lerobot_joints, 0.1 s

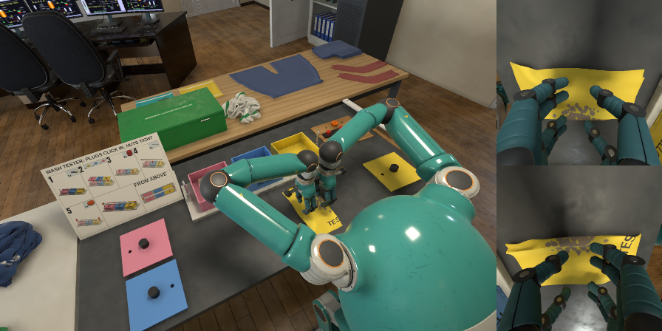R joints 129 42 -77 121 104 -84 -71, 346 16 47, -2 2 -100, -100 4 2, 31, tips 0 -25 146, 12 24 147, -12 24 147. L joints 135 66 -87 134 -73 77 93, 353 95 48, -1 -2 -100, 100 -4 -1, 31, tips 0 25 145, 12 -24 147, -12 -24 147. Torso joints 338. Base. Camera -93 468 850, 66 -25 -71, -43 -90 -9
{"right_j1.pos": 129.1, "right_j2.pos": 42.5, "right_j3.pos": -76.6, "right_j4.pos": 120.8, "right_j5.pos": 103.6, "right_j6.pos": -84.5, "right_j7.pos": -71.3, "right_grip.pos": 25, "right_thumb_x.pos": 0.0, "right_thumb_y.pos": -24.8, "right_thumb_z.pos": 145.6, "right_index_x.pos": 11.5, "right_index_y.pos": 23.7, "right_index_z.pos": 146.8, "right_middle_x.pos": -11.5, "right_middle_y.pos": 23.8, "right_middle_z.pos": 147.1, "left_j1.pos": 134.8, "left_j2.pos": 65.7, "left_j3.pos": -87.0, "left_j4.pos": 134.3, "left_j5.pos": -73.4, "left_j6.pos": 76.8, "left_j7.pos": 92.9, "left_grip.pos": 25, "left_thumb_x.pos": 0.0, "left_thumb_y.pos": 24.6, "left_thumb_z.pos": 145.3, "left_index_x.pos": 11.5, "left_index_y.pos": -23.7, "left_index_z.pos": 146.9, "left_middle_x.pos": -11.5, "left_middle_y.pos": -23.7, "left_middle_z.pos": 146.7, "t1.pos": 338.0, "forward.pos": 0.0, "left.pos": 0.0, "turn_left.pos": 0.0}

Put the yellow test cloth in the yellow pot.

{"right_j1.pos": 128.7, "right_j2.pos": 42.1, "right_j3.pos": -76.6, "right_j4.pos": 120.2, "right_j5.pos": 103.2, "right_j6.pos": -84.6, "right_j7.pos": -73.6, "right_grip.pos": 25, "right_thumb_x.pos": 0.0, "right_thumb_y.pos": -24.1, "right_thumb_z.pos": 145.5, "right_index_x.pos": 11.5, "right_index_y.pos": 23.8, "right_index_z.pos": 146.8, "right_middle_x.pos": -11.5, "right_middle_y.pos": 23.9, "right_middle_z.pos": 147.0, "left_j1.pos": 134.7, "left_j2.pos": 65.6, "left_j3.pos": -87.3, "left_j4.pos": 135.0, "left_j5.pos": -73.5, "left_j6.pos": 76.6, "left_j7.pos": 95.6, "left_grip.pos": 25, "left_thumb_x.pos": 0.0, "left_thumb_y.pos": 24.7, "left_thumb_z.pos": 145.3, "left_index_x.pos": 11.5, "left_index_y.pos": -23.0, "left_index_z.pos": 146.7, "left_middle_x.pos": -11.5, "left_middle_y.pos": -23.8, "left_middle_z.pos": 146.7, "t1.pos": 338.1, "forward.pos": 0.0, "left.pos": 0.1, "turn_left.pos": 0.0}
